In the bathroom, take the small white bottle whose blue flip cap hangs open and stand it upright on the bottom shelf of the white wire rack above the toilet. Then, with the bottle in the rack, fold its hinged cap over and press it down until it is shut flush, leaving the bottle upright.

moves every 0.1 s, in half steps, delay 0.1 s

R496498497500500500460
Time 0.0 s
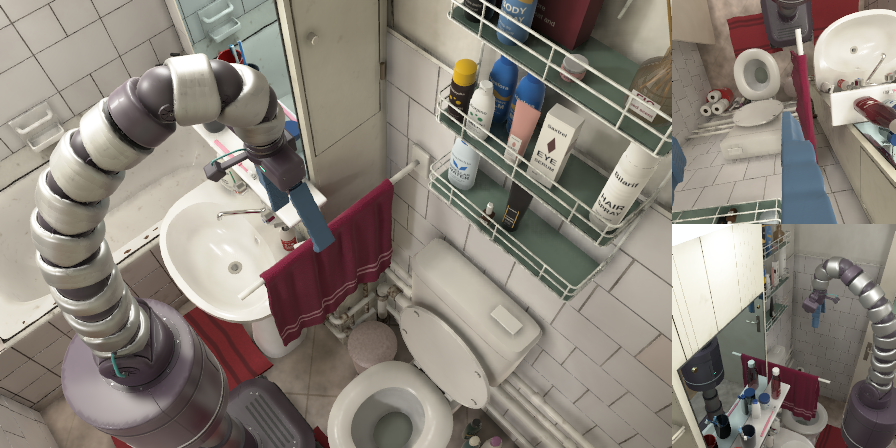C559 R455729395500600501435500576116e402657375

R490504507502500499460
R483510520504498495460
R472520537508496494460
R462530558511496490466
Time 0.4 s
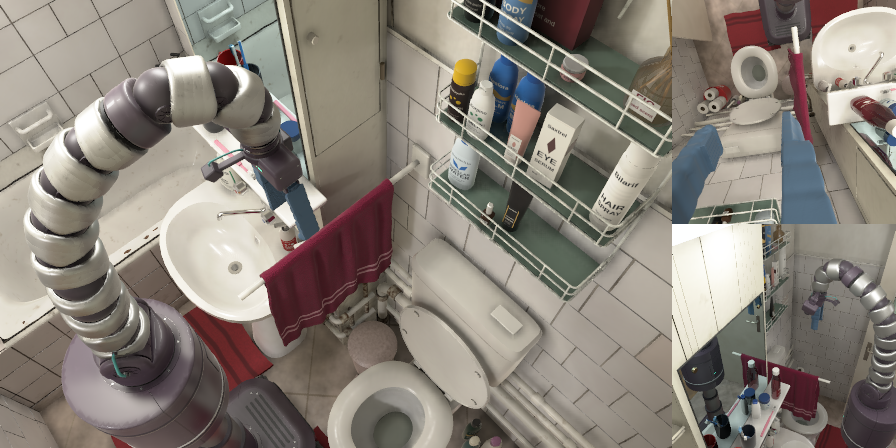C559 R453732398502600503434499575067e399657376

R451538570512494489500
R447542577514492488500
R449540580515494486500
R447542581517494485500e421522516
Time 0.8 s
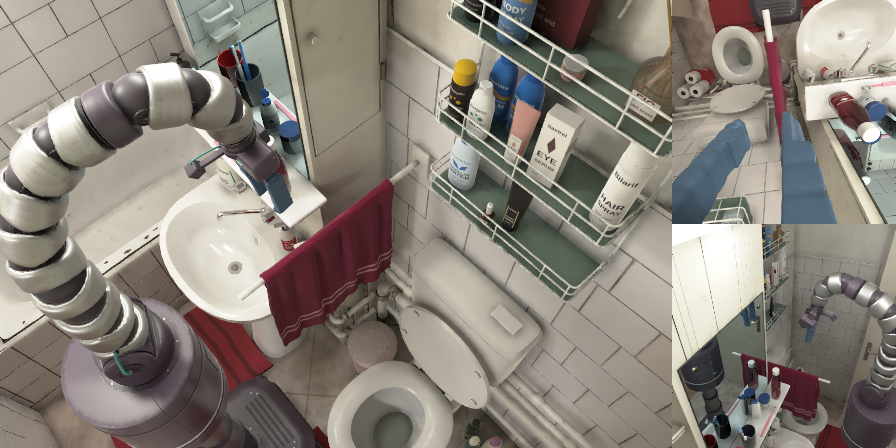C559 R443741414509599512431498572043e386659379

R448542578518492486500e427524515
R450540577518492486500
R450540577518494486500
R446544579518494486500
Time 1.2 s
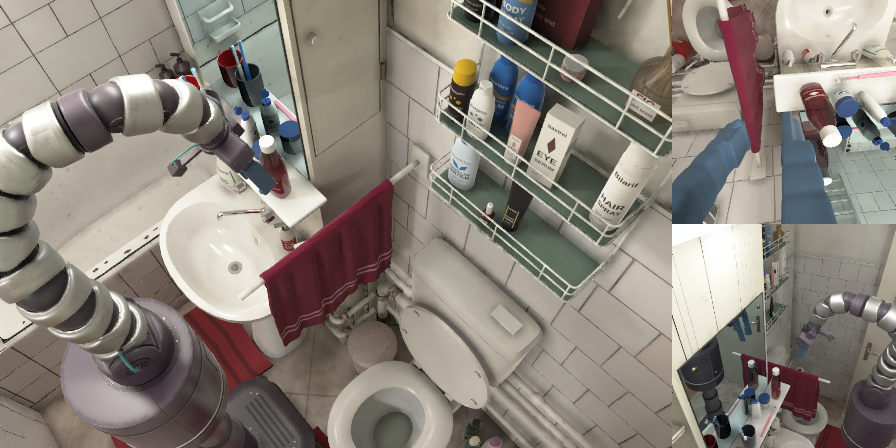C559 R432752432518596524427497568043e371664384

R446542579516492487500
R449540580515492486500
R448542578518492486500e450538512
R446540579518492486500e455536512
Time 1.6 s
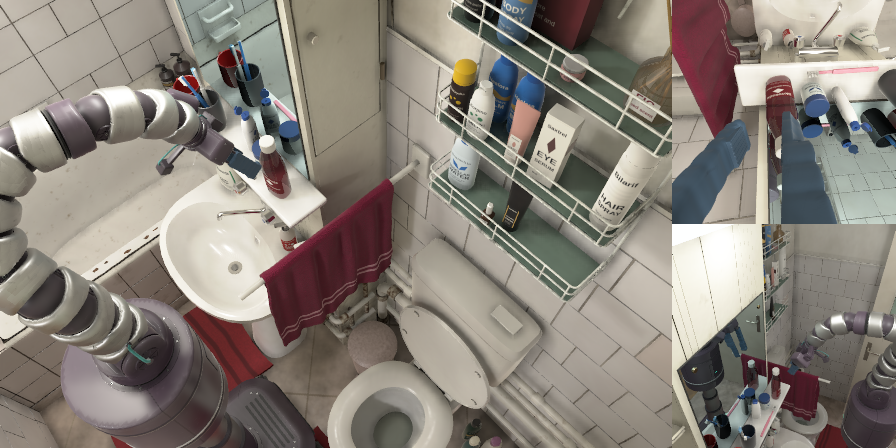C559 R421763451525590535423497564043e360671387

R448540578518492486500e465534516
R450542582520492485500
R456544581520492485500
R459546582521490485500
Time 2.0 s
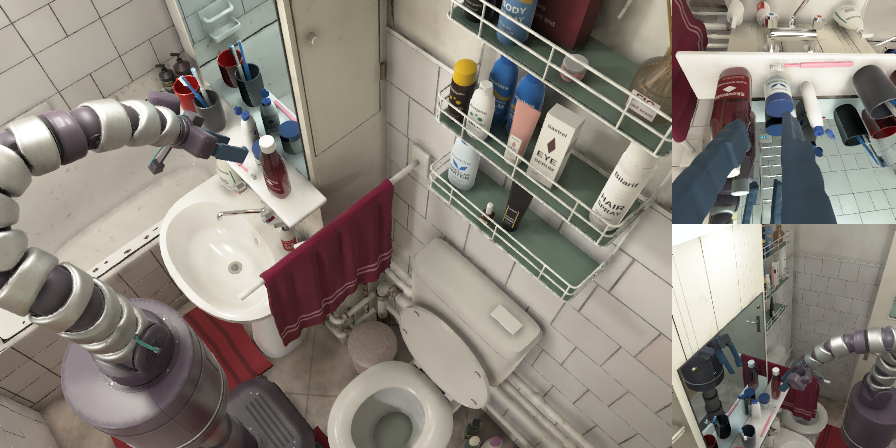C559 R410774469531583547419497559043e352679392

R470544581522490482500
R485546575524490481500
R497538560522490482500
R505524540518492486500
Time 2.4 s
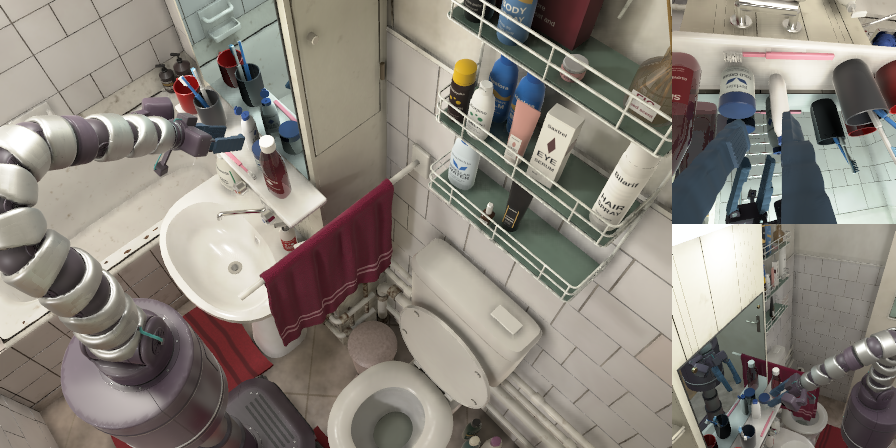C559 R406785486537571560415499553043e354686402

R506510521513496491500
R503502505507498496500
hold
hold
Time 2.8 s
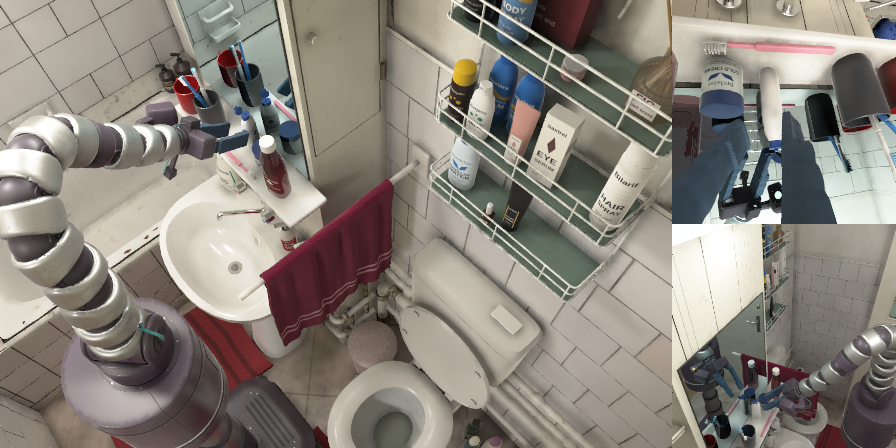C559 R407787491538565566414500550043e361689407

hold
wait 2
R499496494
hold
hold
